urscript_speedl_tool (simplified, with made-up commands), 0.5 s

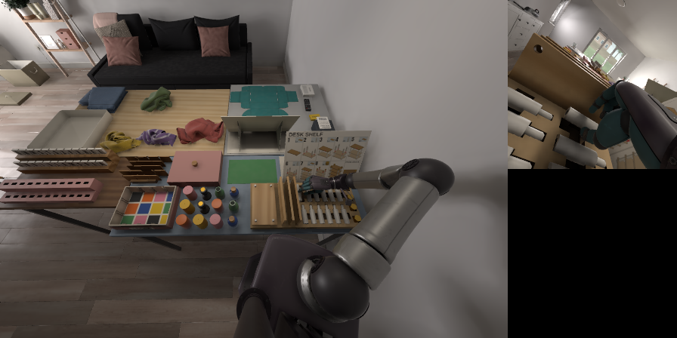R 253 797 363, -56 83 2, -83 -56 3, 16, tips 15 25 125, 15 68 126, 6 43 74, -10 40 66, -22 39 60. Camera 868, 0 84 53, 100 0 0

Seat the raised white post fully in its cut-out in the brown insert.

speedl(in_tool([0.002, -0.001, 0.025, 0.00, 0.00, 0.00]), a=5)
rq_move(212)
set_thumb([0.000, 0.000, 0.000])
set_index([0.000, 0.000, 0.000])
set_middle([0.000, 0.000, 0.000])
set_ring([0.000, 0.000, 0.000])
set_little([0.000, 0.000, 0.000])
